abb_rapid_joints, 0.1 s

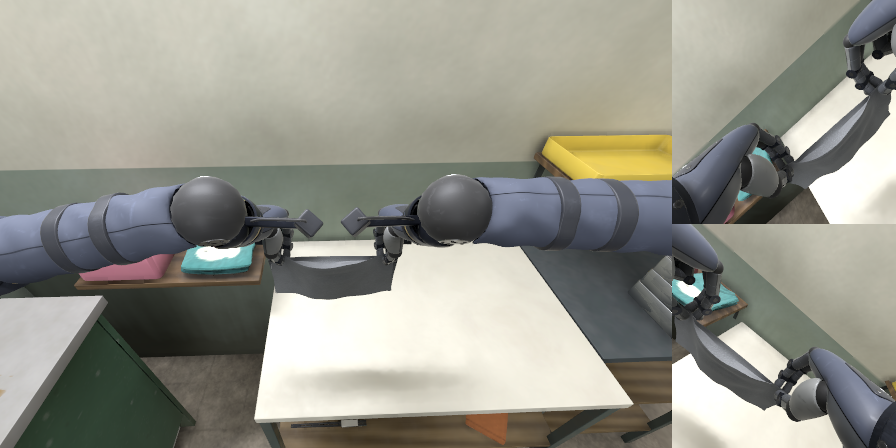R joints 100 42 -95 125 57 -77 81, 499 -89 344, 6 4 -100, 99 13 6, 1, tips 16 42 123, 23 58 125, 6 57 124, -10 43 56, -22 42 51. L joints 85 43 -79 125 53 -86 74, 499 97 343, 6 -3 -100, -99 14 -7, 0, tips 16 -42 122, 23 -57 125, 6 -57 124, -10 -43 56, -22 -42 51. Torso joints 801. Base. Head 0 40. Camera 135 0 722, 77 0 -64, 0 -100 0
T_ROB_R: MoveAbsJ [100.1,41.7,-95.1,124.7,57.4,-76.6,81.3], vmax, fine, tool0;
T_ROB_R: g_MoveTo 0.9;
T_ROB_R: Set_thumb [15.7,41.7,122.5];
T_ROB_R: Set_index [23.2,58.0,124.6];
T_ROB_R: Set_middle [6.1,57.3,124.4];
T_ROB_R: Set_ring [-10.0,42.7,55.6];
T_ROB_R: Set_little [-21.9,42.1,50.7];
T_ROB_L: MoveAbsJ [85.0,42.7,-78.5,125.4,52.7,-85.7,73.5], vmax, fine, tool0;
T_ROB_L: g_MoveTo 0.4;
T_ROB_L: Set_thumb [16.0,-41.6,122.3];
T_ROB_L: Set_index [23.4,-57.4,124.8];
T_ROB_L: Set_middle [6.5,-56.6,123.9];
T_ROB_L: Set_ring [-10.1,-42.6,55.9];
T_ROB_L: Set_little [-21.9,-41.5,50.9];
Set_torso [800.6];
Set_base [0.0,0.0,0.0];
Set_head [0.0,39.9];

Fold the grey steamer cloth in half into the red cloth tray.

T_ROB_R: MoveAbsJ [103.2,41.9,-93.3,124.9,61.2,-78.1,80.0], vmax, fine, tool0;
T_ROB_R: g_MoveTo 0.0;
T_ROB_R: Set_thumb [16.0,49.9,119.4];
T_ROB_R: Set_index [22.7,53.8,122.8];
T_ROB_R: Set_middle [5.8,52.2,122.1];
T_ROB_R: Set_ring [-10.1,42.9,55.4];
T_ROB_R: Set_little [-21.6,42.1,50.6];
T_ROB_L: MoveAbsJ [87.9,42.1,-76.4,125.3,56.3,-87.8,72.9], vmax, fine, tool0;
T_ROB_L: g_MoveTo 0.0;
T_ROB_L: Set_thumb [16.9,-49.5,119.2];
T_ROB_L: Set_index [22.3,-51.3,122.6];
T_ROB_L: Set_middle [5.9,-53.2,122.5];
T_ROB_L: Set_ring [-9.8,-42.4,55.8];
T_ROB_L: Set_little [-21.4,-40.9,51.5];
Set_base [0.1,0.0,0.0];
Set_head [0.1,39.9];
